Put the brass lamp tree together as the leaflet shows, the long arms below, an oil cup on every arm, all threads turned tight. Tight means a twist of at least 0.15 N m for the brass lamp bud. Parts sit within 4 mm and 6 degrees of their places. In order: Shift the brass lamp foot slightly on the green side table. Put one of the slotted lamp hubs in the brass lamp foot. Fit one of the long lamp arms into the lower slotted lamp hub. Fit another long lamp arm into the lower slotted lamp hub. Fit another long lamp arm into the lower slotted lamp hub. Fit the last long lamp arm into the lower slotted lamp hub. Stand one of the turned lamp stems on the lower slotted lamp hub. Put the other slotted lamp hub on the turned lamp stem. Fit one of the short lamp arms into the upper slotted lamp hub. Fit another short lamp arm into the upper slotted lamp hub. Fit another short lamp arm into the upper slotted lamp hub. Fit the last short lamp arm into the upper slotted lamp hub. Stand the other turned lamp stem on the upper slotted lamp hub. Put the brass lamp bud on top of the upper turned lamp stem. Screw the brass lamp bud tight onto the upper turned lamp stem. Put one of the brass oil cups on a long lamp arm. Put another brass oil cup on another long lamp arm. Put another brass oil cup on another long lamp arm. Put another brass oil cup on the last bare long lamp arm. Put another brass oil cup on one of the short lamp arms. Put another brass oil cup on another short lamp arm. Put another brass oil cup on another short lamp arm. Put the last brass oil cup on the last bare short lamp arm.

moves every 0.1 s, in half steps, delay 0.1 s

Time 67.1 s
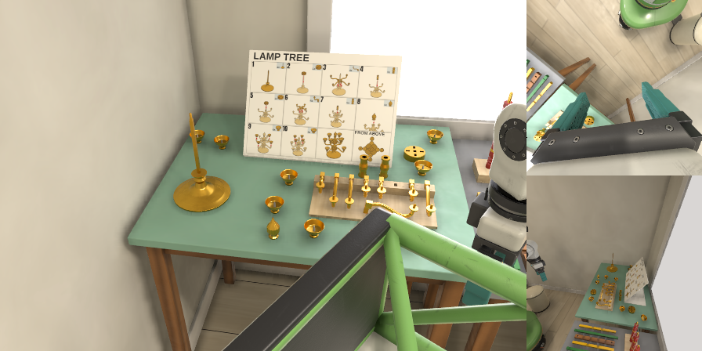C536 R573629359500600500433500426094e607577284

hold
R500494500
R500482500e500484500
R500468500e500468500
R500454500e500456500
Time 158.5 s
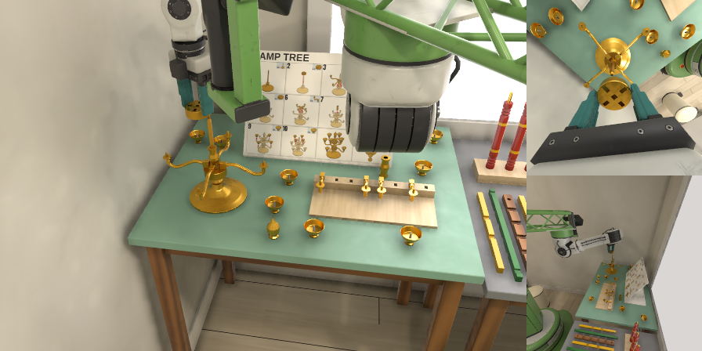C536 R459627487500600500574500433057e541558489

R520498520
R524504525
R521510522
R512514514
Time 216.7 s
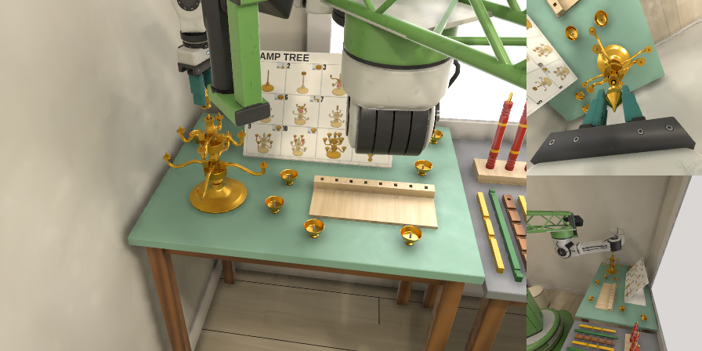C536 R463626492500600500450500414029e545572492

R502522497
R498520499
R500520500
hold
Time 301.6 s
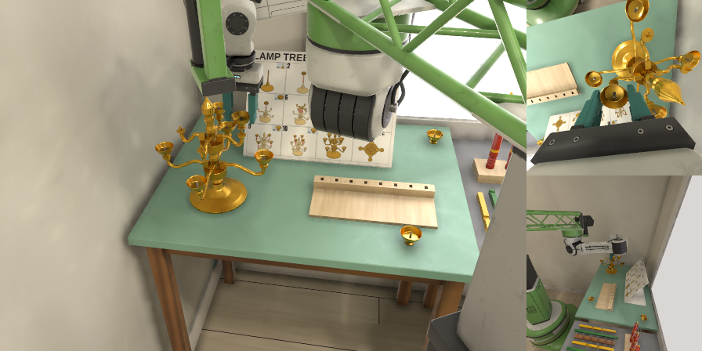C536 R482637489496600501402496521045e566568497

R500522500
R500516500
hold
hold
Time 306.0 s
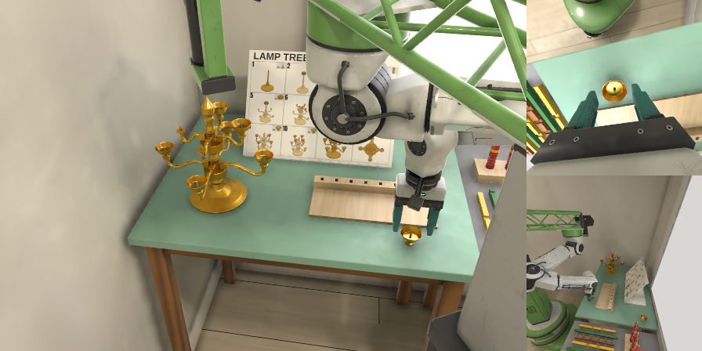C536 R576685444500600500402500521060e622585389

R500516500
R500506500
hold
R500500500500500500460
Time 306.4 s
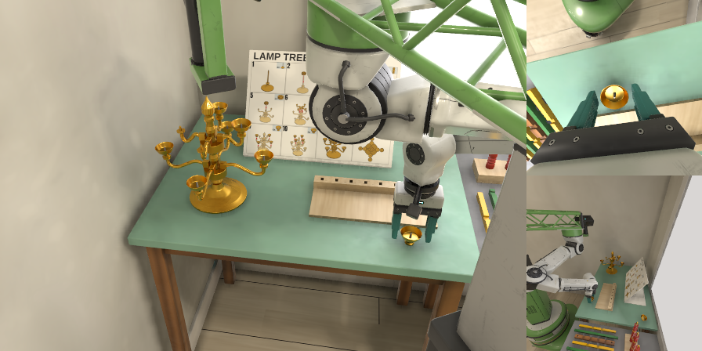C536 R576689445500600500402500521060e622589389

R500498500500500500460
R500498500500500500460
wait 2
R500500500500500500460
R500500500500500500490
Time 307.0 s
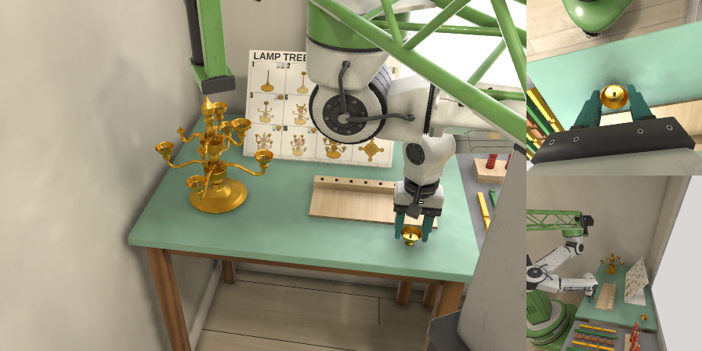C536 R576689445500600500402500521045e622589390

R500500500500500500490
R500500500500500500490
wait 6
R499482502
R494462505e503476502
R472440522e507480527
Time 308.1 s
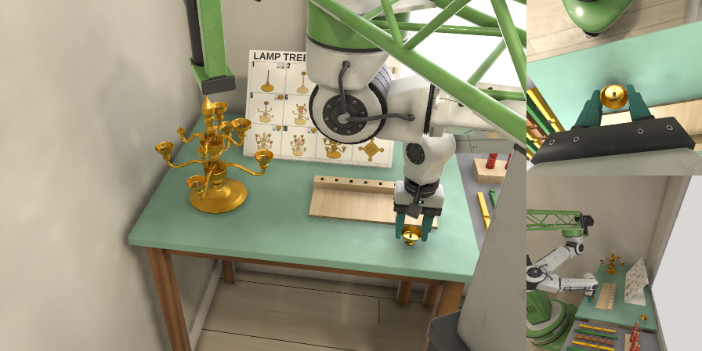C536 R576688445500600500402500521044e622588390

R446428540e513490564
R422424557e518502609
R408428567e511512646
R398430570501500498500e501516673
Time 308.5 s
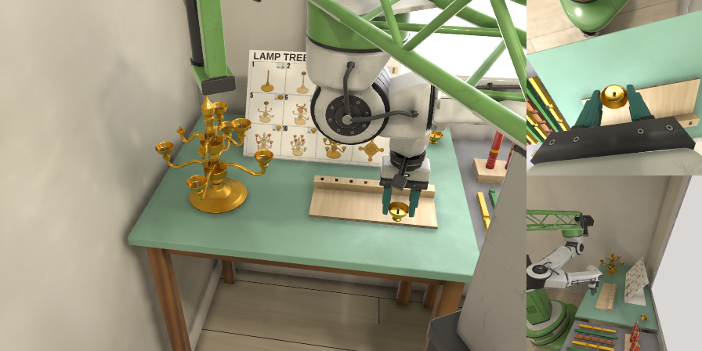C536 R566674452500600500402500521044e624585402

R395432570503500500500
R391434567
R390434564502500501500
R388432560503500500500
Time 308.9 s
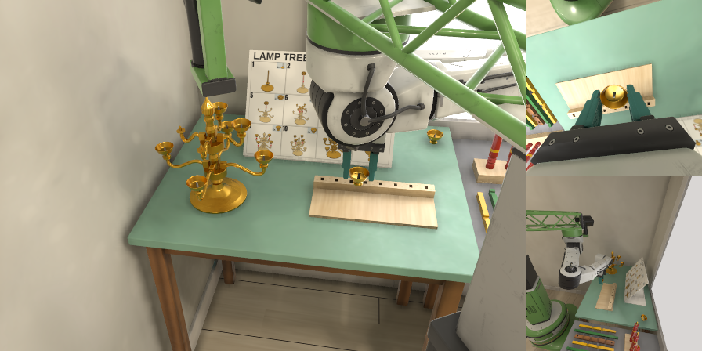C536 R545659466501600501402500521044e621586438

R388428553
R386424542
R385422530503500502500
R383422515
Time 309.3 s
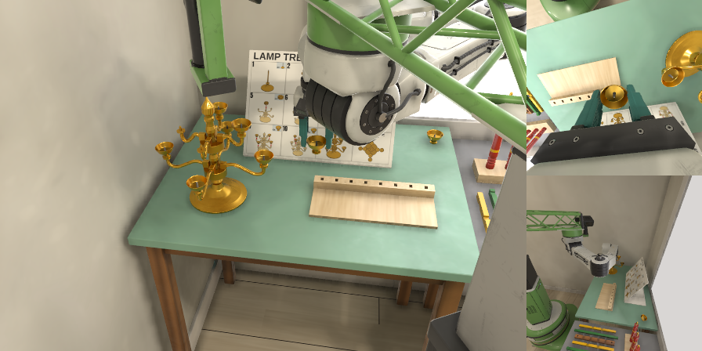C536 R522645477501600502402501521044e604580472

R383424502503500500500
R379430490
R372440482502498501500
R368460482
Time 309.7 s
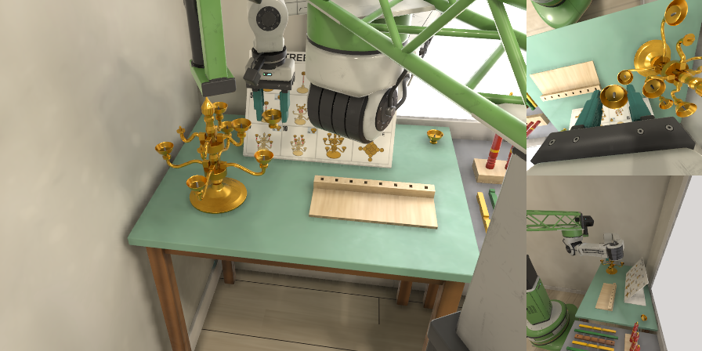C536 R498629479502600504402501521044e578568492

R366484485
R374518493
R392544499
R430556501
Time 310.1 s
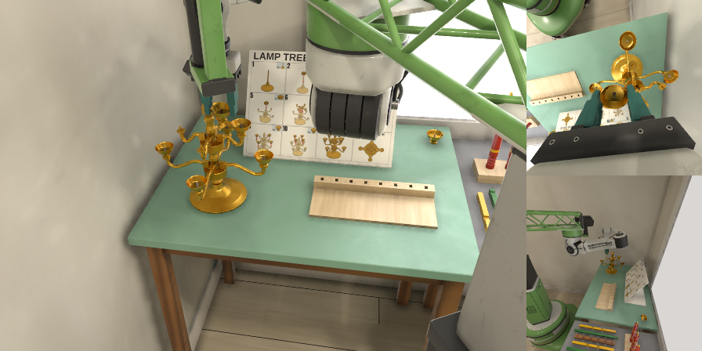C536 R470625476501600504402501520044e547564502

R467552501
R492534501
hold
hold
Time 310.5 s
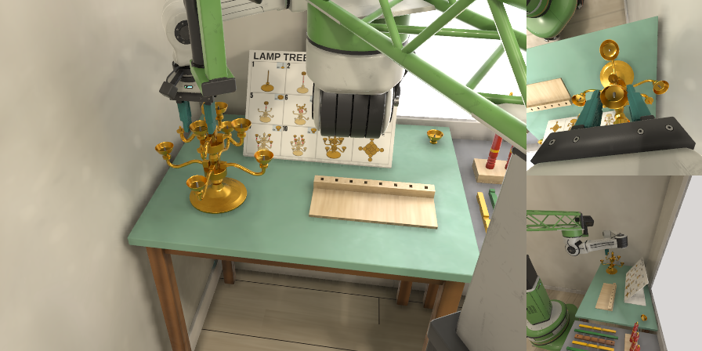C536 R461635476501600504402500520044e537569504

hold
R500504490
R498512482
R497518483
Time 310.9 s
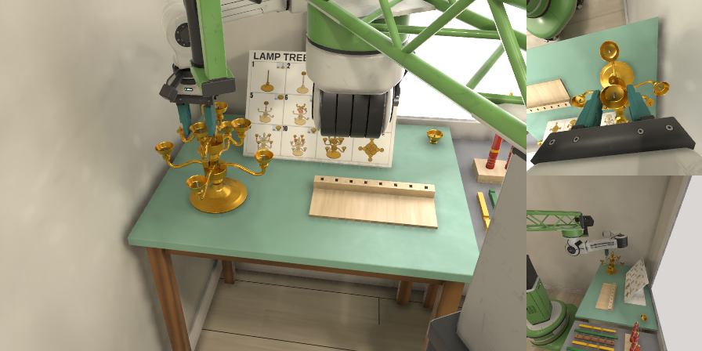C536 R461636475501600504402500520044e536569504

R500520493
R501520498
R500518500
R500512500
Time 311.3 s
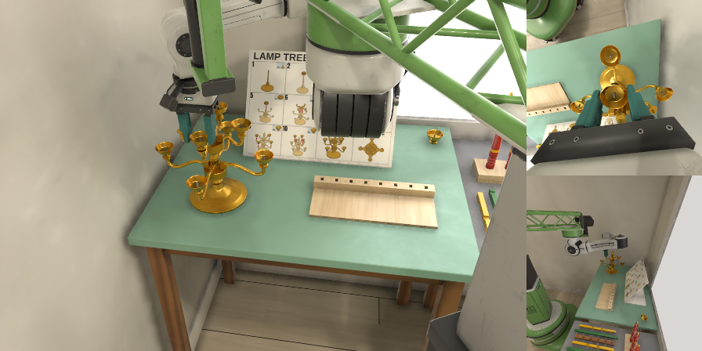C536 R460640473501600504402500520044e535571505

hold
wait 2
R502500501500500500513
hold
hold
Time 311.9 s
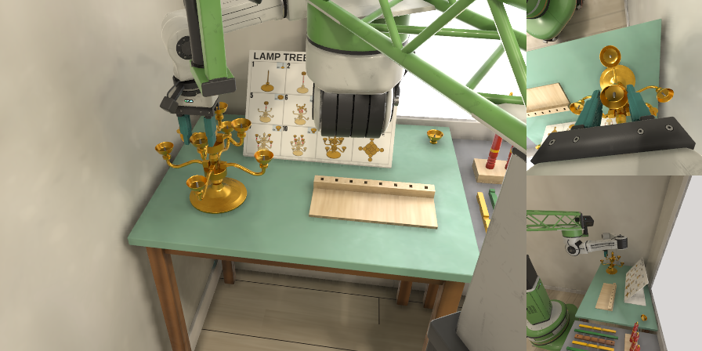C536 R460641473501600504402500520044e535572505

R500500500
hold
hold
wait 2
R500482500
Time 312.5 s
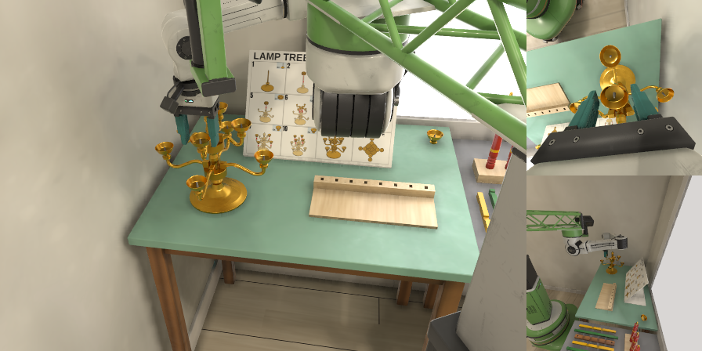C536 R460641473501600504402500520057e535572505

R503464500
R522448504500502500500
R549442508500504500500
R585454519500506500500
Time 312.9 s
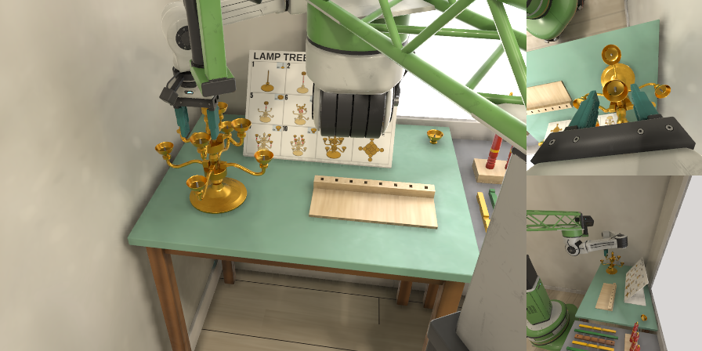C536 R462635474501600504402500521057e537569504

R615472528500508500500
R632486536498510499500
R635494538498512499500
R635500538498512499500
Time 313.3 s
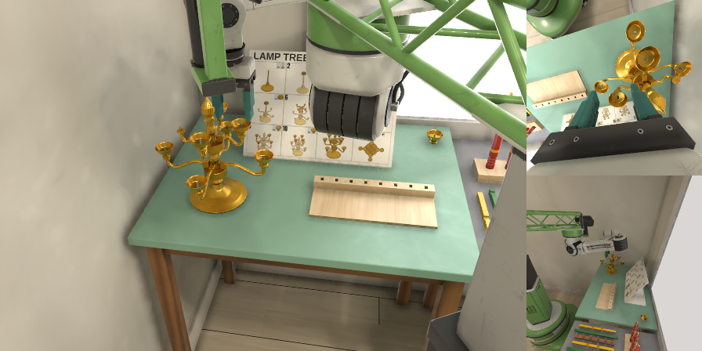C536 R484628479501600504403500526057e563565498

R636502541498514499503
R635504542498516499500
R632506546498518499500
R631506547498518499500
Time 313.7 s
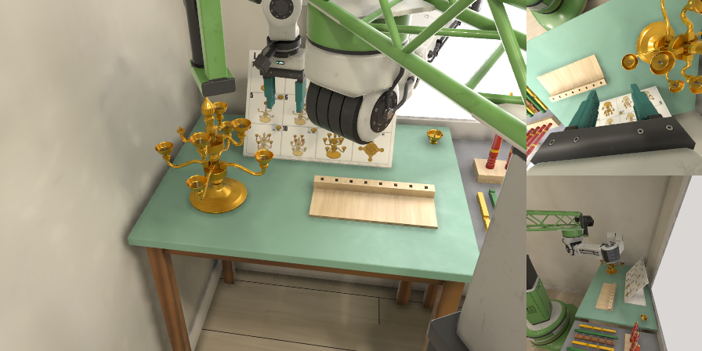C536 R512628487501600503407500536057e594569480

R631506550500518500500
R630506552500518500500
R629508553498520499500
R628512555498518499500
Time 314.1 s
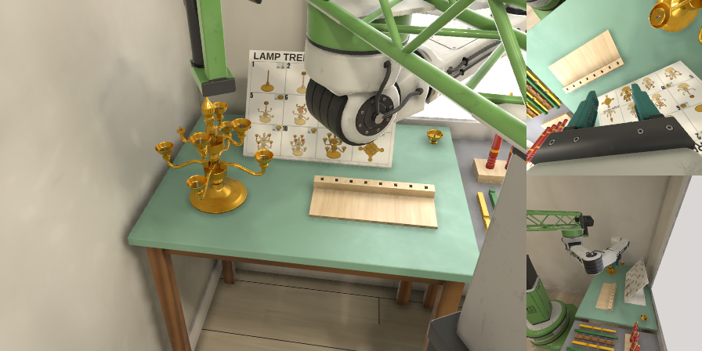C536 R539629497500600502412499547060e612574459

R626514558500518500500
R623518561500516500500
R622524563500514500500
R620530566500512500500
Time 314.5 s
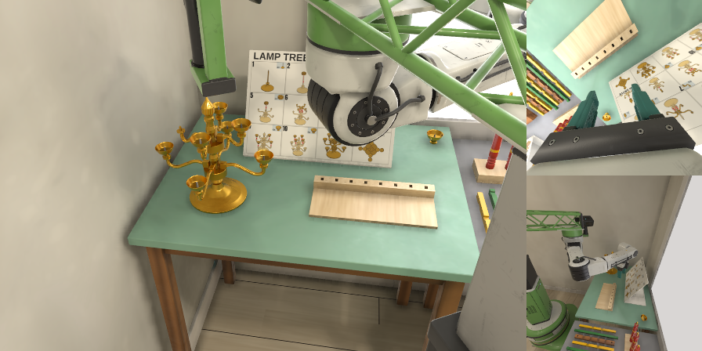C536 R565632509500600500419500558060e619578446

R616536568501510498500
R608548573501508498500
R602558573501508498500
R594570575501506498500
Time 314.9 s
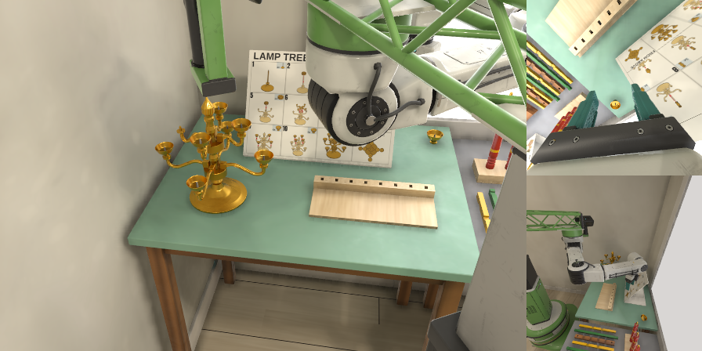C536 R590640522500600500423500564060e619583445

R587580575501504498500
R575590574
R566598572
R552604565
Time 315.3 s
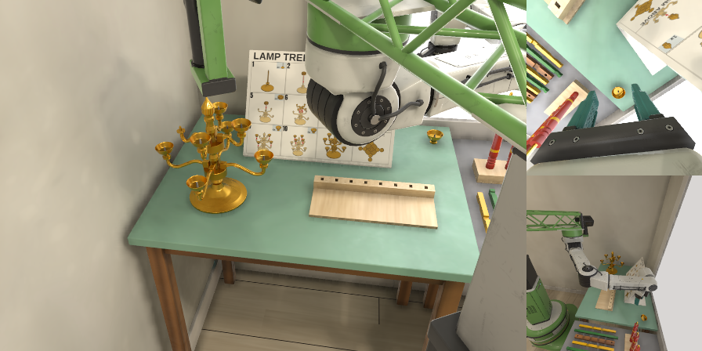C536 R609656537499600499426500567060e615591455

R540604554
R523588536
R508564520
R497534510
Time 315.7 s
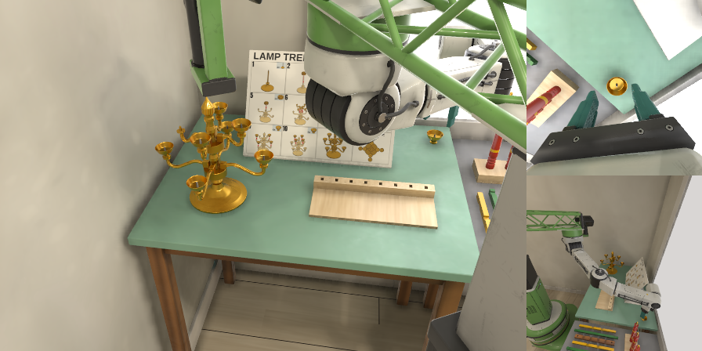C536 R619677547499600499426500567060e605602467

hold
R498500503
hold
hold
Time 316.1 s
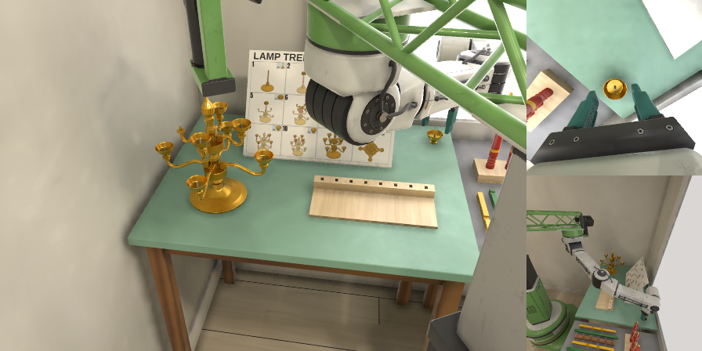C536 R619681548500600500426500567060e604605469

hold
R499516502
R499532502
R499538502
R500530500
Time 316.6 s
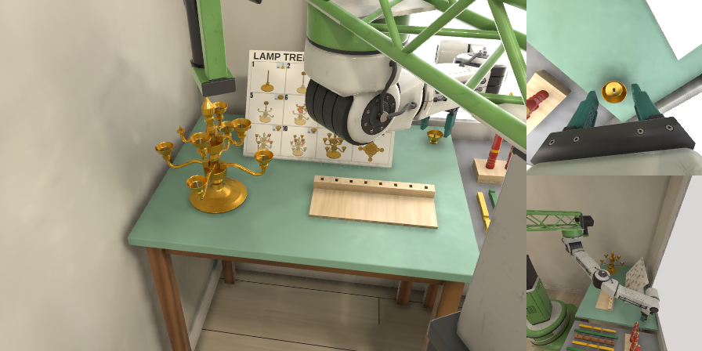C536 R618685549500600500426500567060e603607470

R500518500
hold
hold
R500498500500502500460
R500498500500502500460
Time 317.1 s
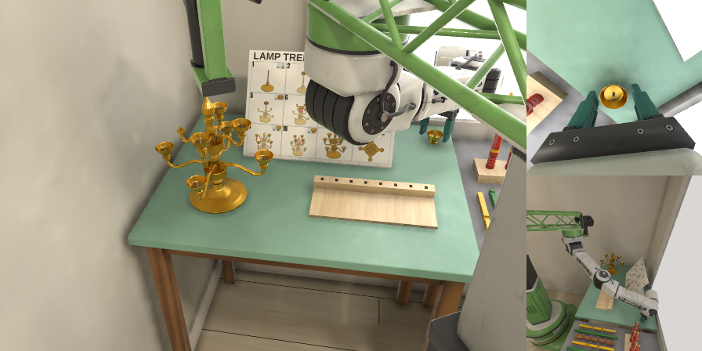C536 R618689549500600500426500567060e601609471

R500500500500500500460
hold
hold
R500498497500500500460
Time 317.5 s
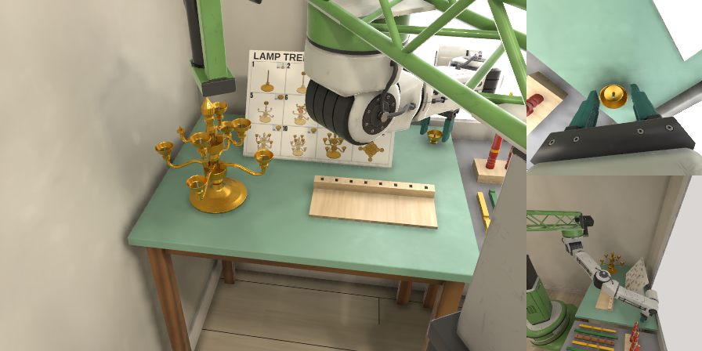C536 R618689549500600500426500567052e601609471

R500498497500500500460
R500498500500500500490
R500500500500500500490
R500500500500500500490
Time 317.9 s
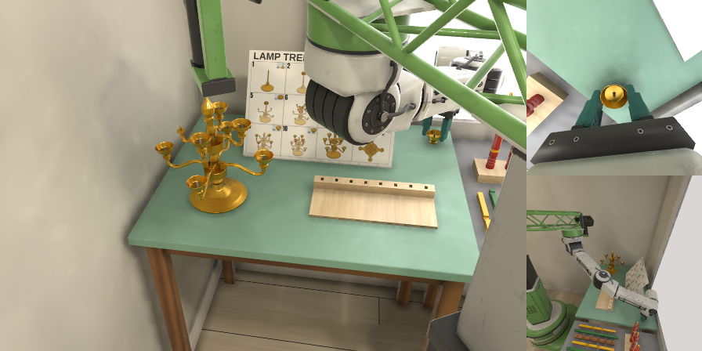C536 R618689549500600500426500567044e601609470

hold
hold
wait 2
R498480499
R496460495
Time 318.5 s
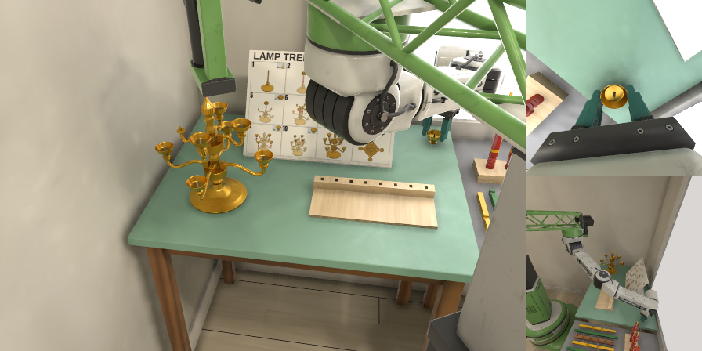C536 R618689549500600500426500567044e601609470

R487438473
R472430446
R455422426e562464414
R437420416
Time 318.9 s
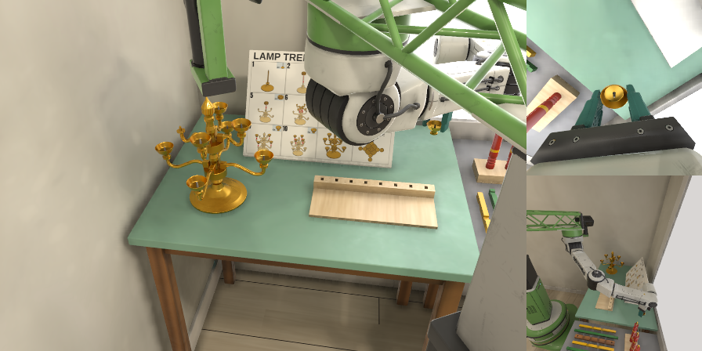C536 R614676541501600501426500567044e609603462

R421420418
R410422426
R401422439
R395420451
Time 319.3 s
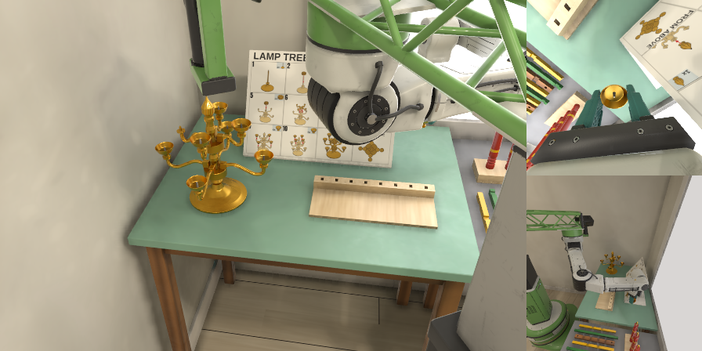C536 R598660526501600501426500567044e618594447

R390418465
R386418477
R383420488e481462543
R383422495e472464559
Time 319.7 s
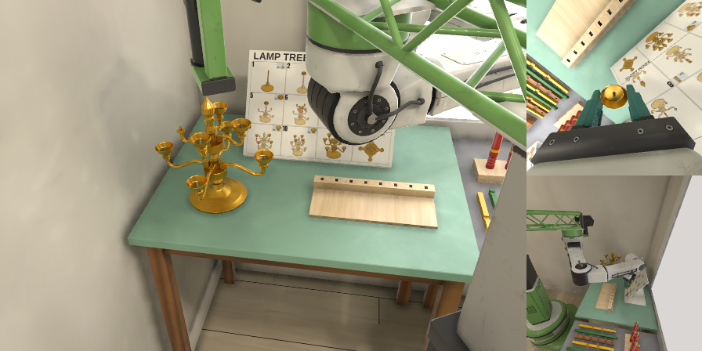C536 R575643519501600501426500567044e618585447

R381422501499498502500
R380422505499496502500
R379430507499494502500
R380428510500494500500
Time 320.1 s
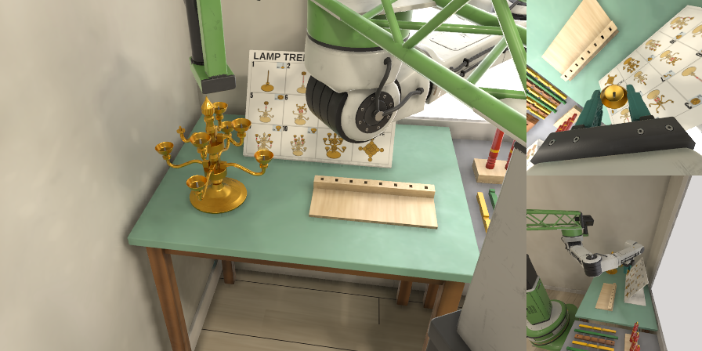C536 R551627519500600500425500566044e611577461

R377432510500492500500
R377436510500490500500
R374438511500488500500
R374442511500486500500
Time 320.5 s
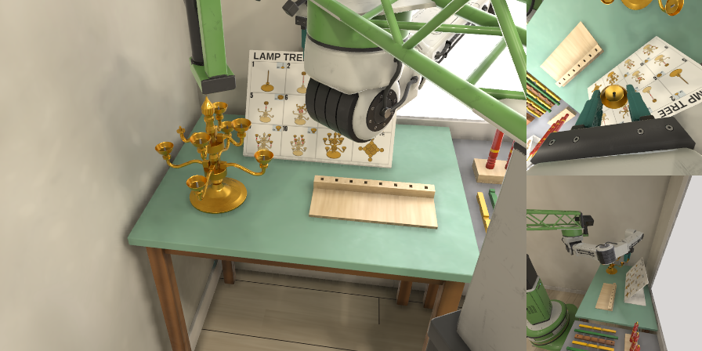C536 R525613522501600500421501561044e597567477

R372448507498484499500
R370456503498482499500
R366466498500480500500
R365478489500478500500
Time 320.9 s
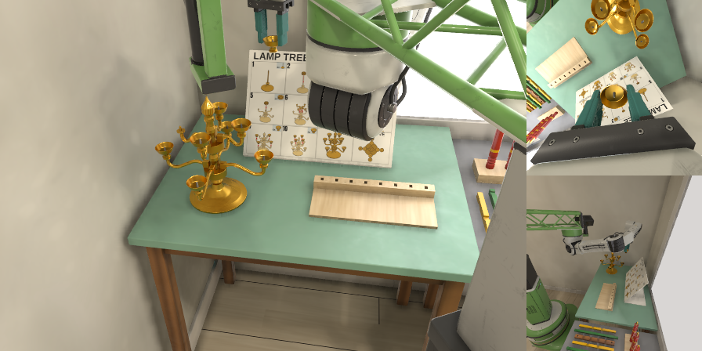C536 R499603523502600498414502551044e575559491

R367494476501478498500
R370514466501478498500
R381536454500478500500
R389554445500480500500
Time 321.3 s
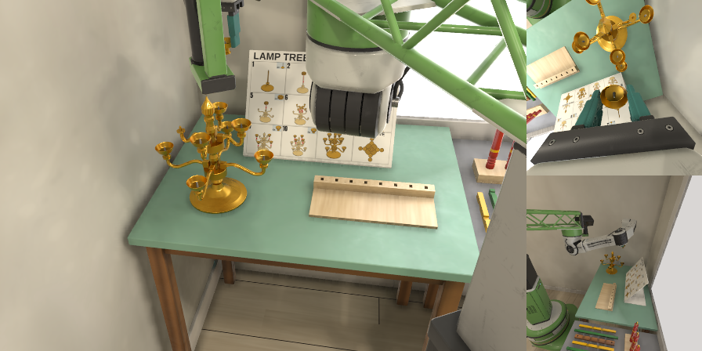C536 R471604518503600499407503537044e551557500

R405572437500482500500
R416584435500486500500
R434594438500488500500
R448596443500490500500
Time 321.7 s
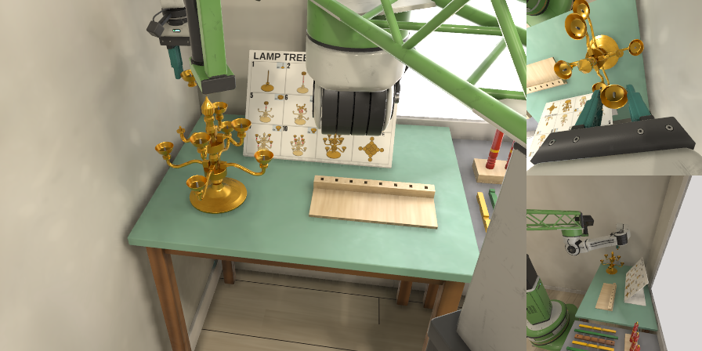C536 R452619505504600499403504525044e533564503

R469580461500494500500
R485560480500496500500
R496532492
hold
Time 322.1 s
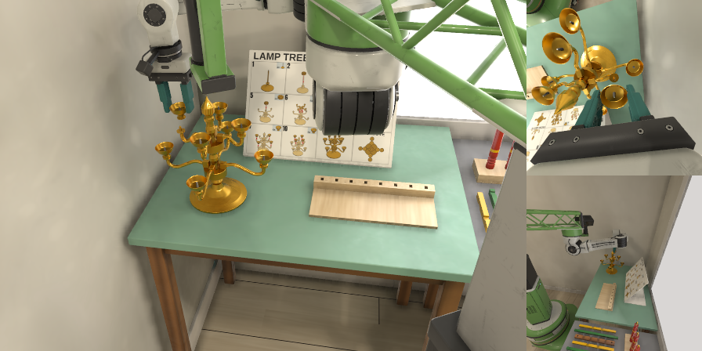C536 R446635498505600499402505521044e525573505

hold
hold
R499504492
R497510483502500501500
R497516483
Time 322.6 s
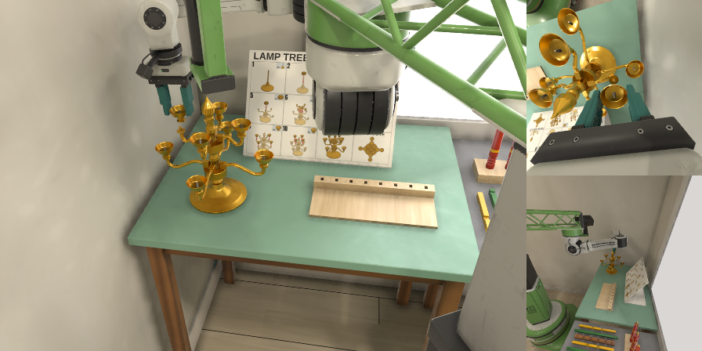C536 R446636498505600500402505521044e525574505

R499518492
R500522500
R502520501
R500512500
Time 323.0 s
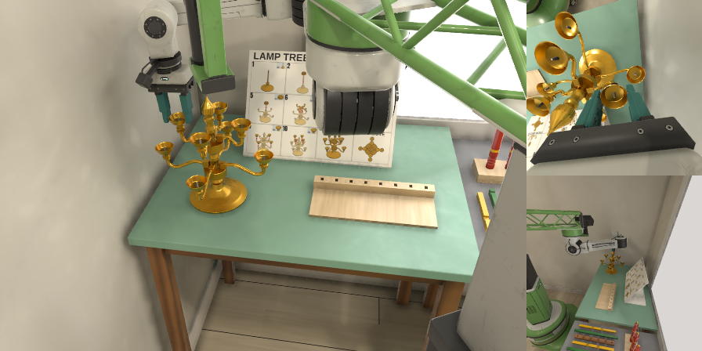C536 R445640496504600500402504521044e525576505

hold
hold
R502502501
R502500501500500500514
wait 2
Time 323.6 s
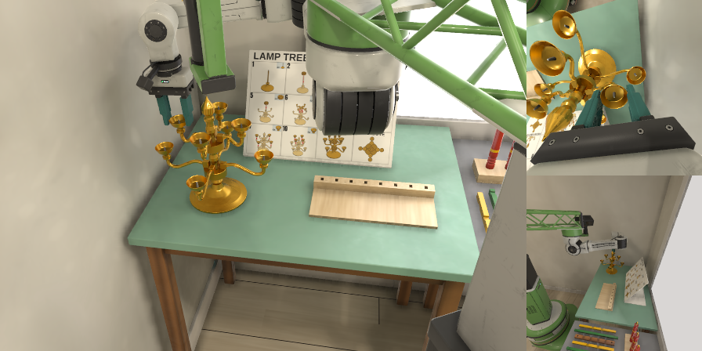C536 R445641496504600500402504521044e525576505

hold
hold
hold
hold
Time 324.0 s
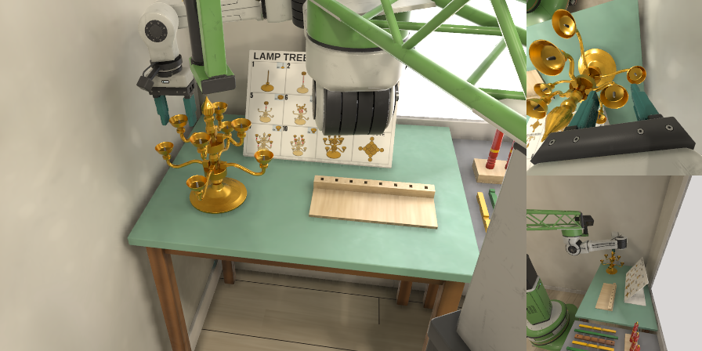C536 R445641496504600500402504521058e525576505

hold
R498482499
R498464499
R498442499
R500428500
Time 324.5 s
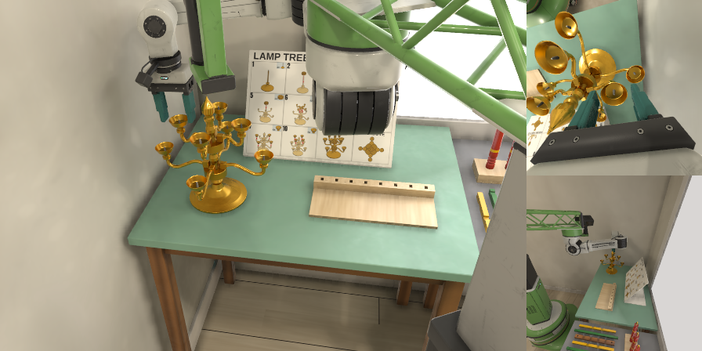C536 R445637496504600500402504521058e525574505

R500414500
R500410500
R500422500
R500444497
